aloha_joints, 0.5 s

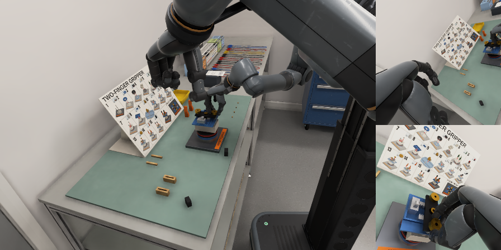R joints -7 15 -46 121 -35 -98 77, 418 -129 161, 6 -2 -100, 79 -61 6, 17, tips 15 28 124, 25 64 125, 6 59 125, -14 43 56. L joints 13 75 17 122 99 -87 -7, 482 317 463, 0 0 -100, -70 71 0, 32, tips 17 -13 109, 27 -79 110, 6 -44 75, -13 -40 67. Torso joints 837. Base. Camera 425 713 660, 11 -83 -55, -99 -7 -9
[0.235, 1.302, 0.304, 2.130, 1.728, -1.515, -0.130, 0.33, 0.017, -0.013, 0.109, 0.027, -0.079, 0.110, 0.006, -0.044, 0.075, -0.013, -0.040, 0.067, -0.118, 0.263, -0.794, 2.117, -0.605, -1.704, 1.336, 0.18, 0.015, 0.028, 0.124, 0.025, 0.064, 0.125, 0.006, 0.059, 0.125, -0.014, 0.043, 0.056, 0.837, 0.000, 0.000, 0.000]

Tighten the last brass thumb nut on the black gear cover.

[0.235, 1.301, 0.304, 2.128, 1.728, -1.514, -0.132, 0.33, 0.017, -0.013, 0.109, 0.027, -0.079, 0.110, 0.006, -0.044, 0.075, -0.013, -0.040, 0.067, -0.095, 0.184, -0.792, 2.050, -0.669, -1.789, 1.415, 0.28, 0.015, 0.023, 0.124, 0.025, 0.069, 0.125, 0.006, 0.067, 0.125, -0.014, 0.042, 0.058, 0.837, 0.000, 0.000, 0.000]
